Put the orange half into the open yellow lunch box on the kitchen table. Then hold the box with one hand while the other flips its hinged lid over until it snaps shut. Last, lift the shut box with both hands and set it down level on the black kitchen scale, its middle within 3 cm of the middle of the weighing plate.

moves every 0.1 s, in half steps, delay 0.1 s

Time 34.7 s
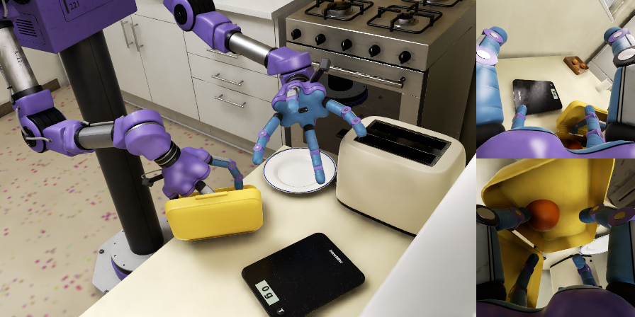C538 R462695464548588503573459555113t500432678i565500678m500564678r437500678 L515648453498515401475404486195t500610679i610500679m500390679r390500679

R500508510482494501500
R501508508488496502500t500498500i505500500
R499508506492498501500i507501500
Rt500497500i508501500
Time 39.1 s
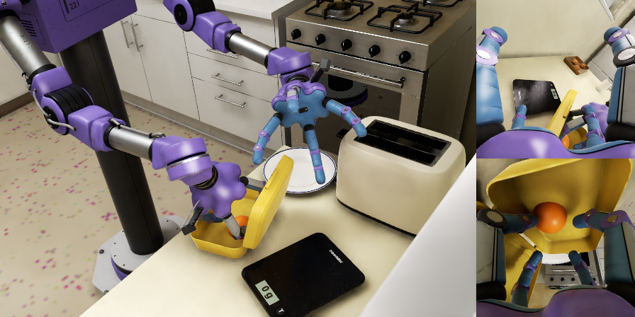C538 R474697461529588537482467593086t500445678i553500678m500551677r448500678 L515648453498515401475404486195t500610679i610500679m500390679r390500679

R496498499
R496496501
R496490501
R494482497
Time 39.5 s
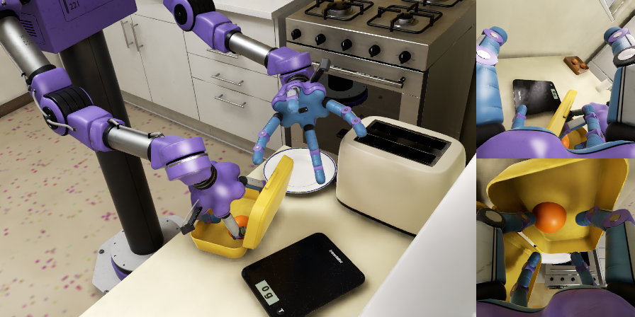C538 R473696461529588537482467593097t500441679i559500679m500558679r442500679 L515648453498515401475404486195t500610679i610500679m500390679r390500679

R491468493
R488460488
R484458483
R484464483
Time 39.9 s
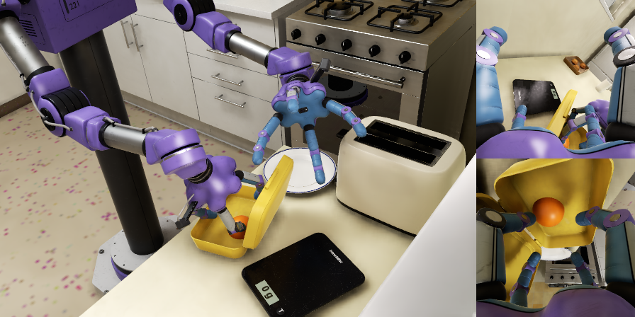C538 R471690459529588537482467593097t500441679i559500679m500558679r442500679 L515648453498515401475404486195t500610679i610500679m500390679r390500679

R492480489
R497494495
R500500500
hold
